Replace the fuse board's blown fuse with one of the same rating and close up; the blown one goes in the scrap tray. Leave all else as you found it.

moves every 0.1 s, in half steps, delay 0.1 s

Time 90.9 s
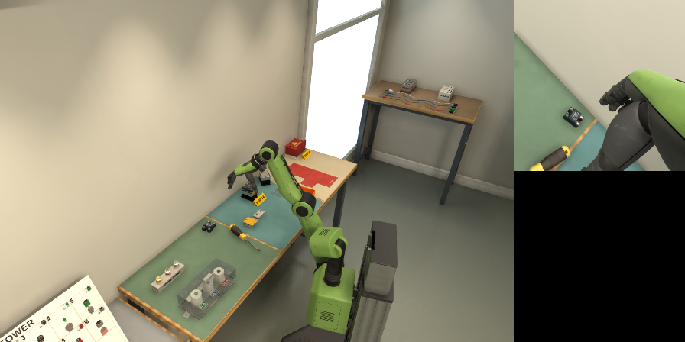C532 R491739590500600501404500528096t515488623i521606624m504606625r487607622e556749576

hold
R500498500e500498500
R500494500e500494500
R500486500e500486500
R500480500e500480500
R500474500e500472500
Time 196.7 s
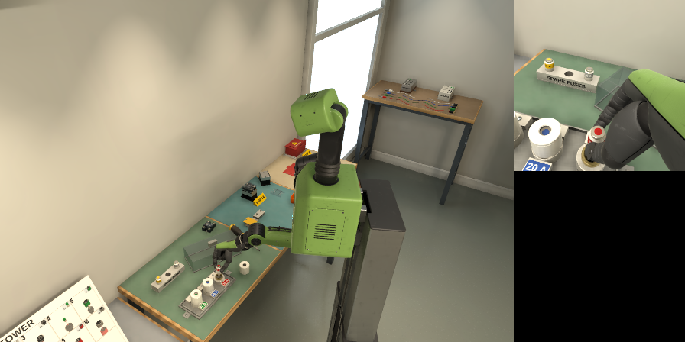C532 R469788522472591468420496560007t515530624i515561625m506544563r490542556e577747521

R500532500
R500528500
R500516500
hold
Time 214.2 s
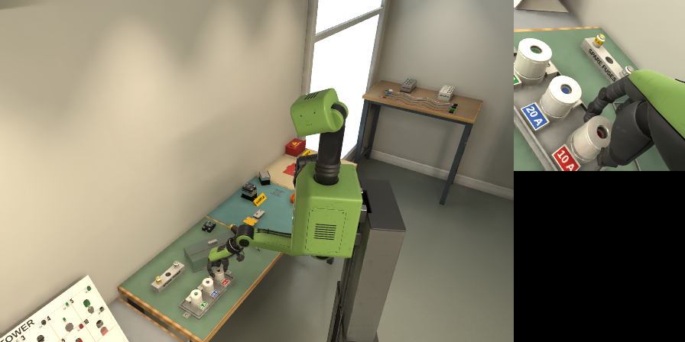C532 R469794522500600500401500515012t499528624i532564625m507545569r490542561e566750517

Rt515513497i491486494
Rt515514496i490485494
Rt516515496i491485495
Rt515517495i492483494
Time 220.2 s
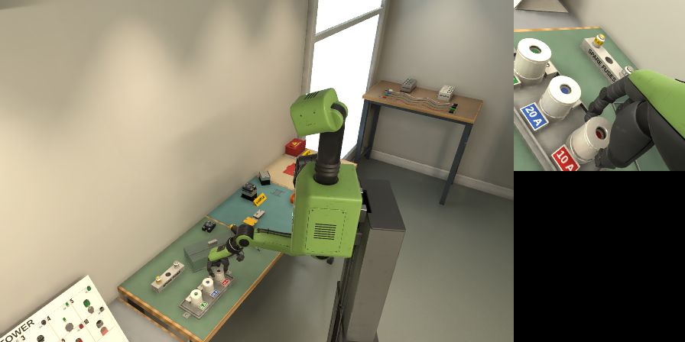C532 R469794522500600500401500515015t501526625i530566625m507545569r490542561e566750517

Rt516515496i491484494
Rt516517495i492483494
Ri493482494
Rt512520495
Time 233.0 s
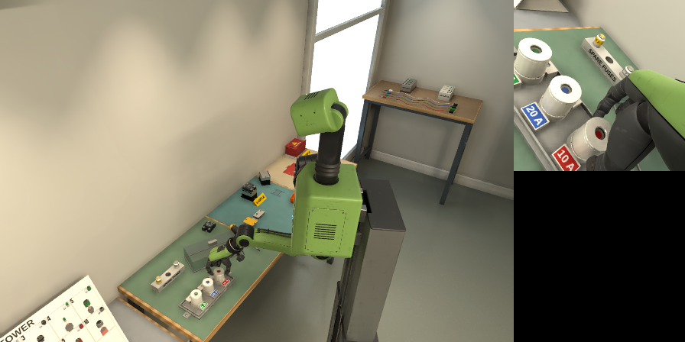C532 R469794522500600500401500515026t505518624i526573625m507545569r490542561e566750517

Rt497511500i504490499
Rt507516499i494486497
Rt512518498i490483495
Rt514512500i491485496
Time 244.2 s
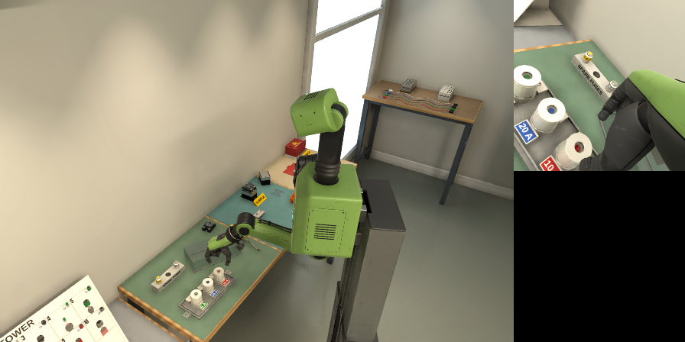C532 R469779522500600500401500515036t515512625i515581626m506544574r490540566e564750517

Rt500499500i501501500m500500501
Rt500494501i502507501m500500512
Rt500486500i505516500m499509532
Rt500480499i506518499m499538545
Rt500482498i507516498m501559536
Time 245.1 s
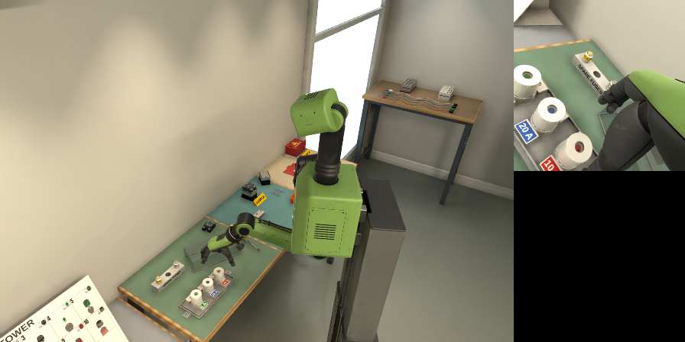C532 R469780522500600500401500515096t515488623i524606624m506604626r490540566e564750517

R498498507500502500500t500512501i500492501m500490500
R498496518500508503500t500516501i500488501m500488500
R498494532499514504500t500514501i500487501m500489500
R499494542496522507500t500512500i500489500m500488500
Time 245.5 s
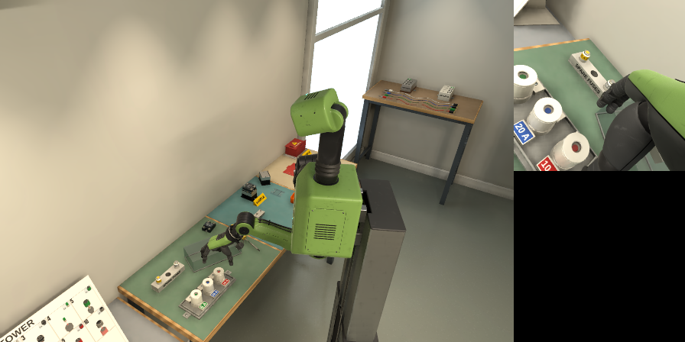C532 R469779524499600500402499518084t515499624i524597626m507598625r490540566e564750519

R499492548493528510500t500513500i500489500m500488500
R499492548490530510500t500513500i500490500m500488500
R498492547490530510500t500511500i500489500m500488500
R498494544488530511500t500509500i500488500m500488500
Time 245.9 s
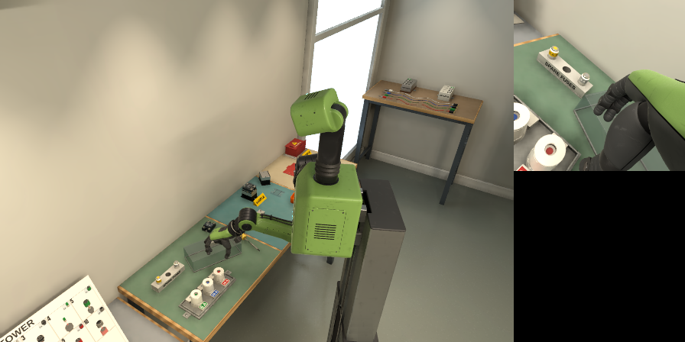C532 R468778533493600496407495537054t515514625i524583626m507583625r490540566e566748530

R501494544487530513500t500508500i500488500m500489500
R501494544487530513500t501504499i500497499m500497499
R501494544486528511500t500501500i500497500m500497500
R498494544486528511500t500503499i500496499m500497499
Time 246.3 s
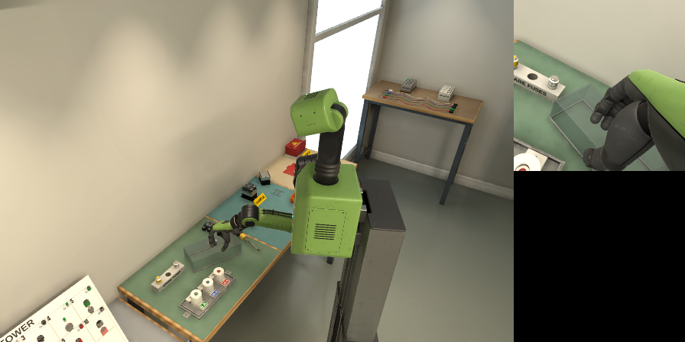C532 R468776542482598489418492557031t515524624i524570626m507570625r490540566e570744542

R498492544486528511500t501511498i499492499m500493499r500500498
R498492547486528514500t500502500i500498500m500499500r500500501
R499492551486528514500t501508498i499497499m500496499r500500499
R498492552487526513500t499495501i500503501m500502501r500500501
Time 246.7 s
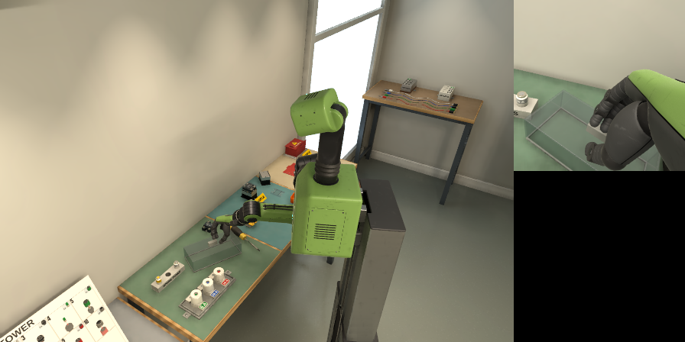C532 R467775552471594483433492574020t516531623i523565625m507566624r490540565e572739552

R499492548490522510500m500502501
R499494540494518506500
R497494525497512503500
R497496511
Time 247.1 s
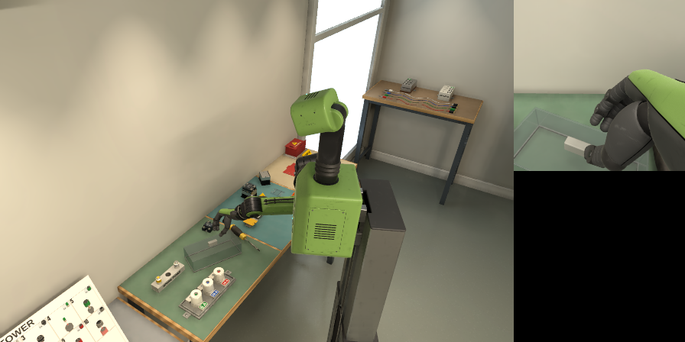C532 R467773562461590481447494584026t515526624i523568626m507568625r490540566e573733562

hold
hold
R493512496499500499500
R487528493496500499500
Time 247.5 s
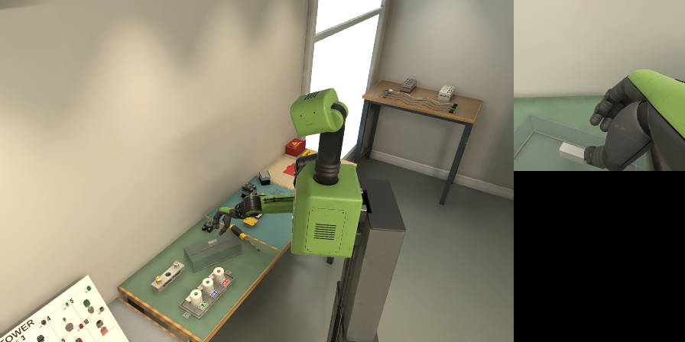C532 R466773563460590482449494586027t515526624i523568626m507568625r490540566e572732563

R482538490494502497500
R479542490494502497500
R482536490497500497500
R487528493499498499500
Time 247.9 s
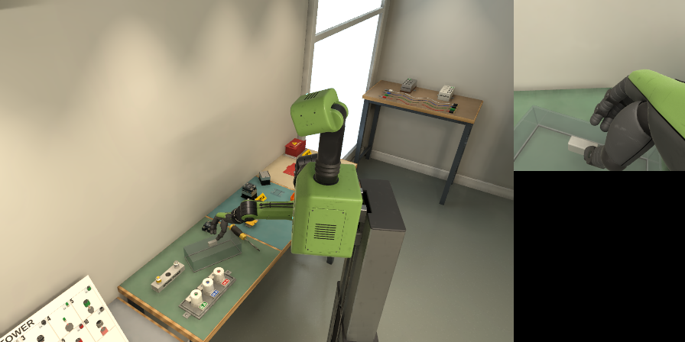C532 R463781561461590479450498586027t515526624i523568626m507568625r490540566e569738555

R492524494499498499500
R492522494497500500500
R493512496
R499504499500500500500
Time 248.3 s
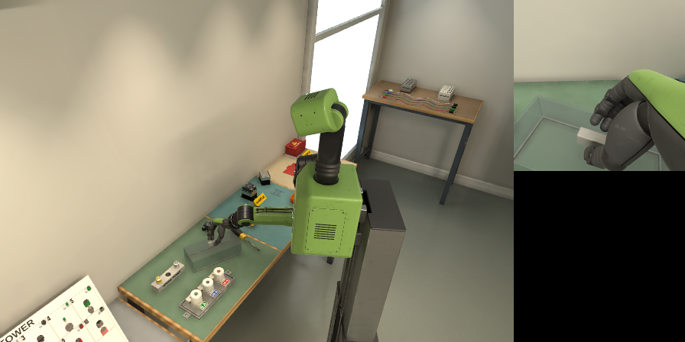C532 R460786560463590477449500586027t515526624i523568626m507568625r490540566e566741551

R500500500
hold
Rt500504501i500495500m500495500
Ri500494500
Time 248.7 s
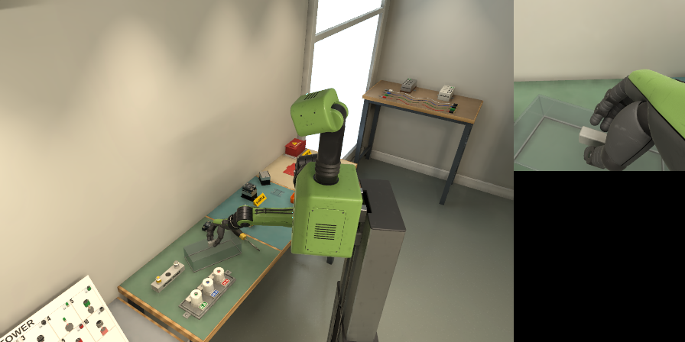C532 R460787559463590477448501586027t515526624i523568626m507568625r490540566e566742550

Rt500505500i500494500m500494500
Rt500507500i500494500m500494500
Ri500494500m500494500
Rt500506500i500493500m500494500
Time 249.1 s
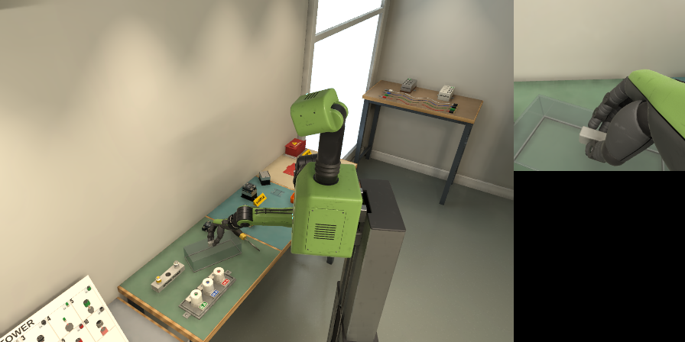C532 R460787559463590477449501586013t515533625i524560626m507560626r490540566e566742550

Rt500505499i500497499m500498499
Rt501512496i499494497m499496497r500500498
Rt502520493i498492496m499493496r500500497
Rt502520492i498490496m499491496r500500497
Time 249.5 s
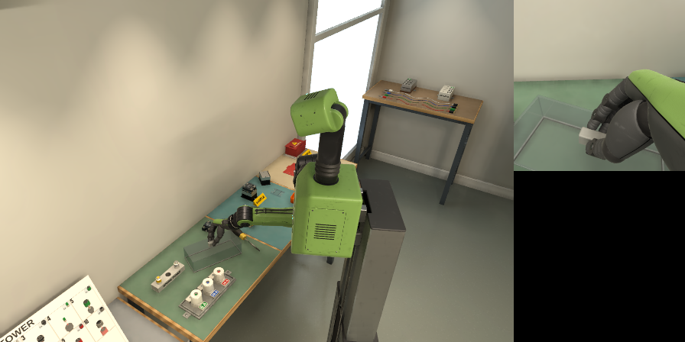C532 R460787559463590477449501586010t515534625i524558626m506559625r490540565e566742550

Rr500500497
Rr500500497
R500496500r500500497
R500484500r500500497
R501466499503500500500
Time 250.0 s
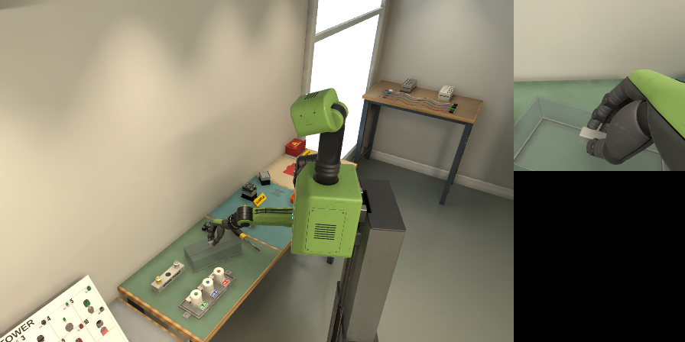C532 R460786560463590477449500586009t515535624i524558626m506559625r490540560e566741551

R501442499504500501500r500501498
R500424494506500503500
R500422477506496503500
R501434455503490503500r500501499
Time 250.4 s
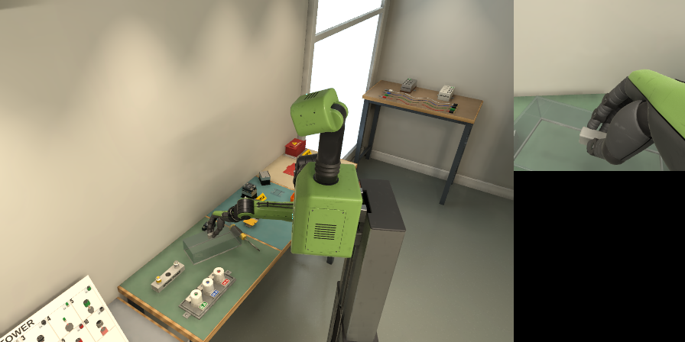C532 R460773559461590480449496586009t514535624i524558626m506559626r490541557e566739555

R500460428500484500500
R499484409499476499500
R497496402499472499500r499501499
R498500400499472499500
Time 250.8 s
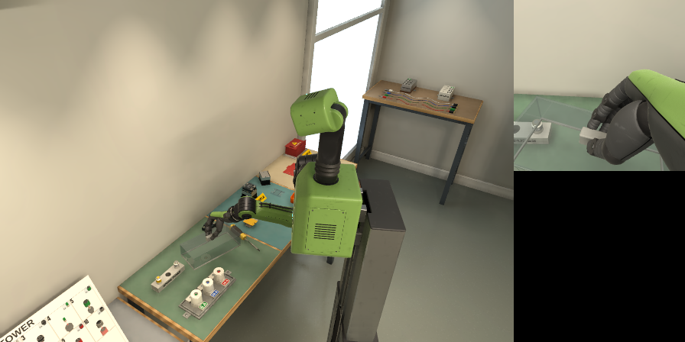C532 R460766543464590476437496578009t514535624i524558626m506559626r490542557e565743547

R498500400497472497500
R499500401497472497500
R499500404496474499500
R499500412496478499500
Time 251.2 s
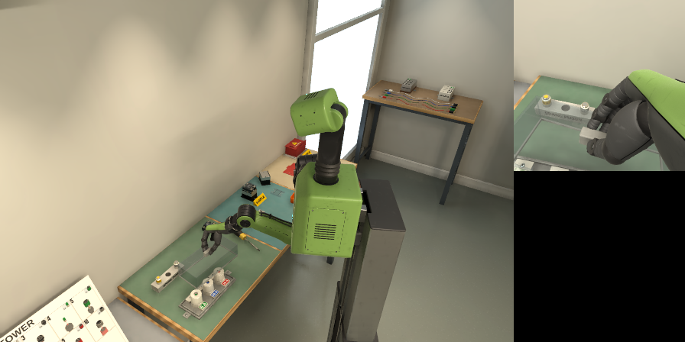C532 R460766522472590468423498563009t514535624i524558626m506559626r489543556e563750524

R500500434496484499500
R501500455497490500500
R500500477497494500500
R500498492
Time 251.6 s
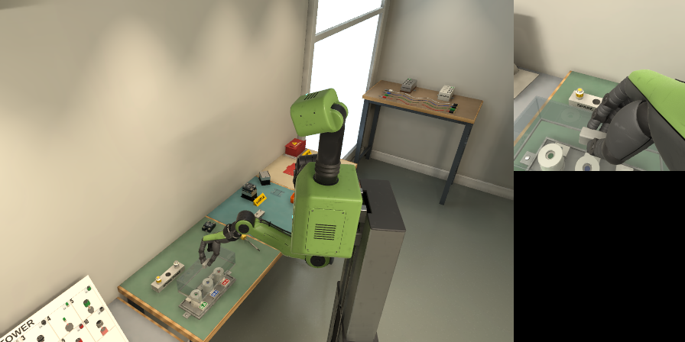C532 R460766509476590463416500554009t514535624i524558626m506559626r489543556e561751508

hold
hold
R499514501499502499500
R496530504
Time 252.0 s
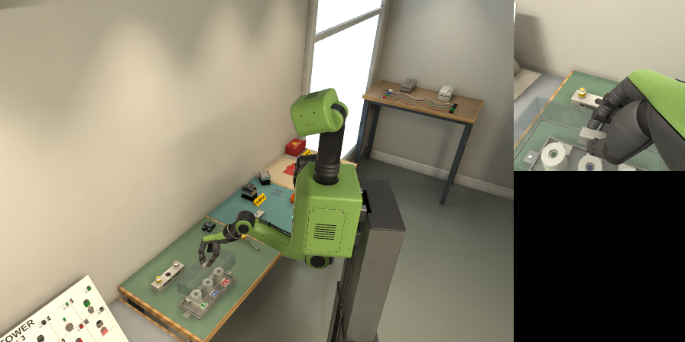C532 R460766508476590462416501554009t514535624i524558626m506559626r489543556e561750506

R496546507497504497500
R494556508496506496500
R494554508499506496500
R496544507500504497500
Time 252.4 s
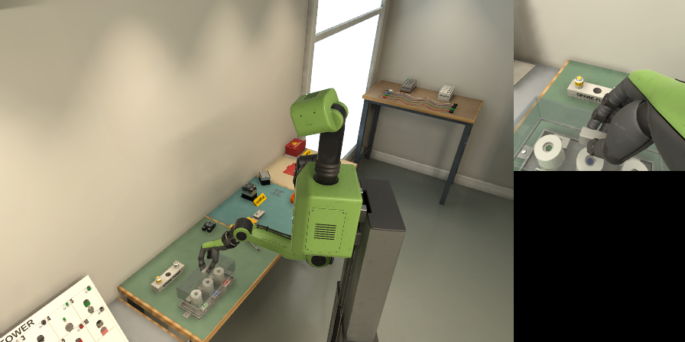C532 R459777510478589461418504557009t514535624i524558626m506559626r489543556e562750508

R499532504
R501520501
R501508496499500501500
R504502490t504518493m500491495
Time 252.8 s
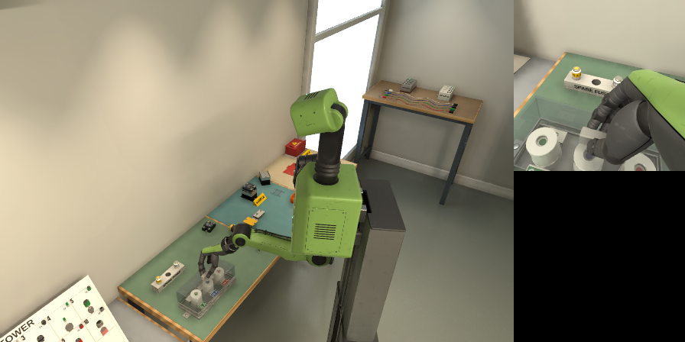C532 R458783510477589461419505558009t514535624i524558626m506559626r489543556e563750509

R504502487497500500500
R504502487497500503500
R504506490498500507500
R506506494501500510500
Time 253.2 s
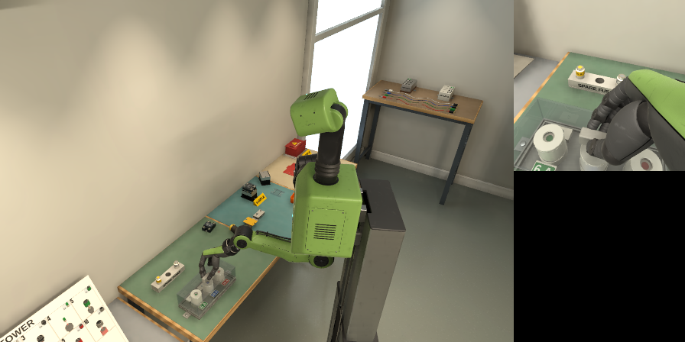C532 R459784508476588460419504558009t515534624i524558625m507558625r489543556e564750507

R504508499500500508500
R501508501500500506500
R499506501
R499504499500500500500
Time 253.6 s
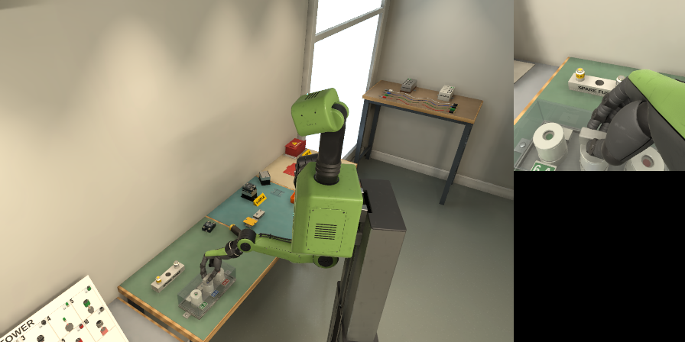C532 R460785508471587461419499558009t515534624i524558625m507558624r489543556e568749506

hold
hold
R500512500
R500520500
R500528500t503519494m499493498
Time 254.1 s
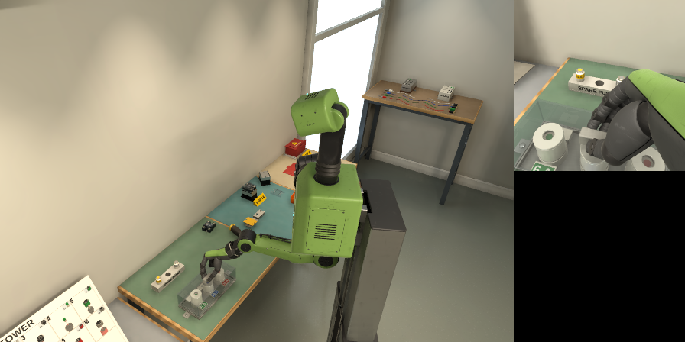C532 R460785508470587461419498558009t515534624i524557625m507558624r489543556e568749506

R500536500
R500542500t501519494m499492498
R501546499
R501546499
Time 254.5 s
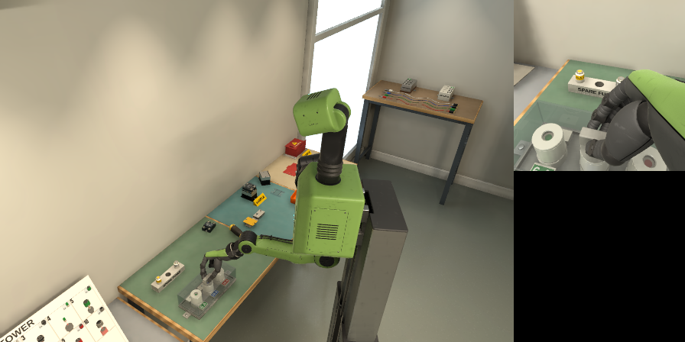C532 R460786508468586461419496559009t515533624i524556625m507557623r489543556e568749507

hold
hold
R501538499
R501528499
R501518499
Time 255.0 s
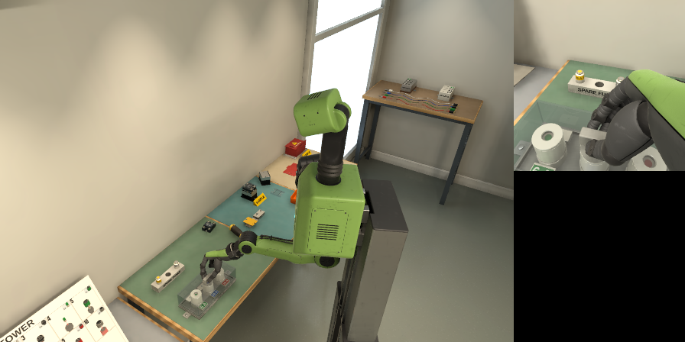C532 R460786508468587461419496558009t515533624i524556625m507557623r489543556e568749507

R501510499
R501502499
R500496497t501516495i499494498m499495498
R500496497t501505499i500498499m500498499
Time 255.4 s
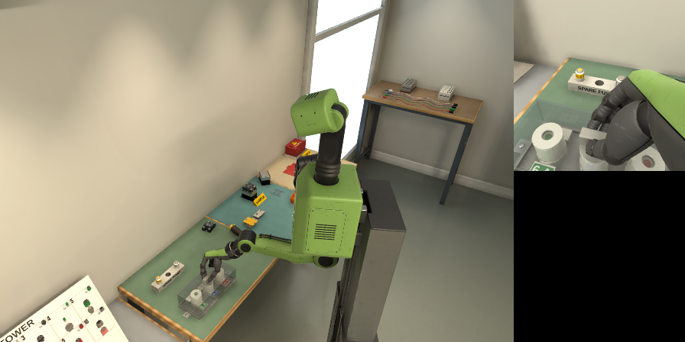C532 R460785508470587461419498558009t515533625i524557625m507557624r489543556e568750507

Rt500499500i500500499m500500499
Rt501497500i500502500m500501500
Rt501497500i500503500m500502500
Rt501496500i500504500m500503500
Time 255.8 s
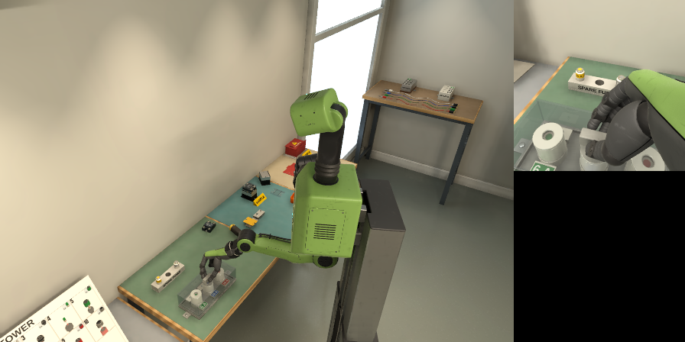C532 R460785508471587461419499558013t515531625i524558625m507559624r489543556e568749506

Rt500495500i500507500m500508500r500498504
R500500500i500506500r500499505
Rt500499500m500504501r501499505
Ri500502500m500501501r501499506
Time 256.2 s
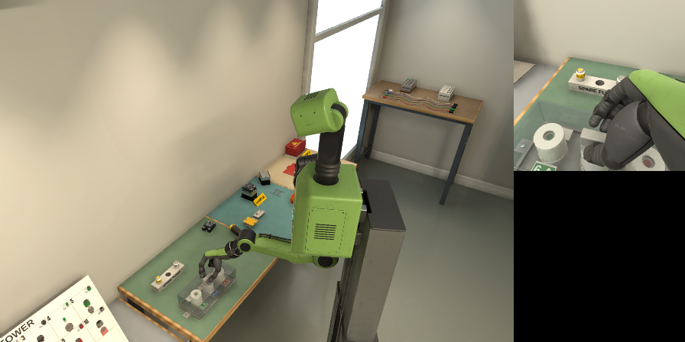C532 R460785508471587461419499558025t515526625i524565625m507566624r489541559e568749506

R500498500
R501484501r500499504
R503468503t500497499i500504500m500503500
R507446510t500493499i500507500m500507500
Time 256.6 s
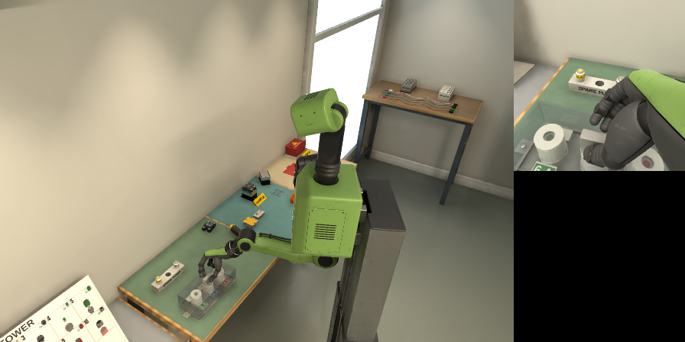C532 R460783508471587461419499558026t515526625i524567625m507567625r490540565e568749506

R511426514503500500500
R514418517503502500500t500496500
R514422517
R511440514503502500500
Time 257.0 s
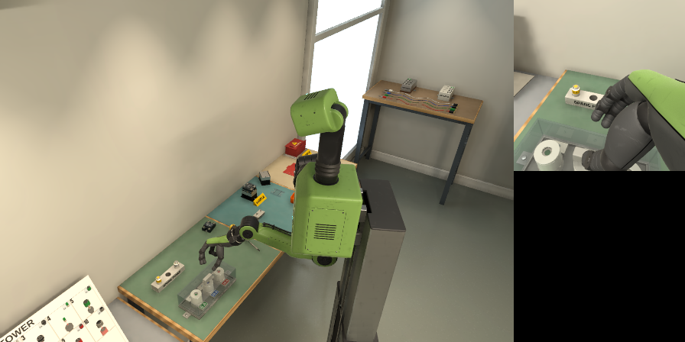C532 R462769511471588462419498559039t515520624i524574625m507574625r490540566e567750509

R507460510
R503480503
R500494500
hold
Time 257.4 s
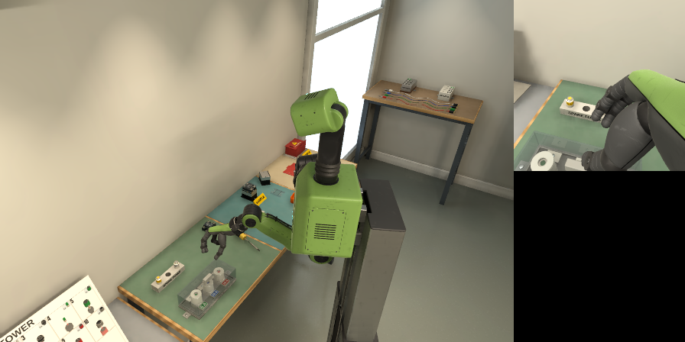C532 R464759513470588464420497560040t515519624i524574625m507574625r490540566e565750512

R500500500
hold
hold
hold
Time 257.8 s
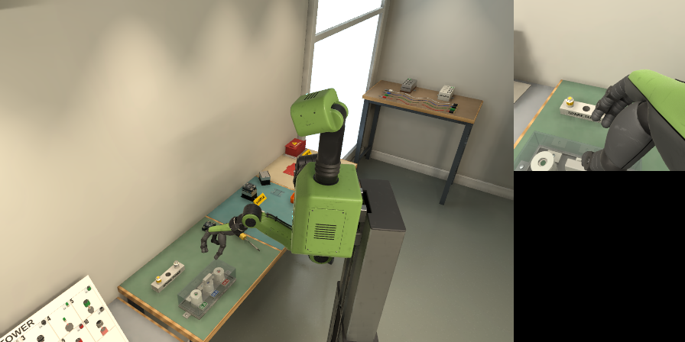C532 R464759513470588464420497560040t515519624i524574625m507574625r490540566e565750512

hold
hold
hold
hold
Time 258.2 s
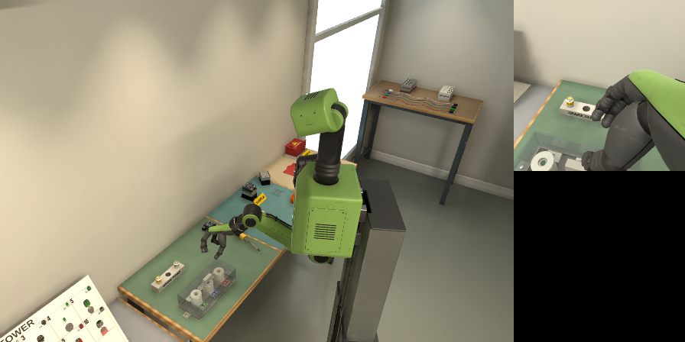C532 R464759513470588464420497560040t515519624i524574625m507574625r490540566e565750512

done
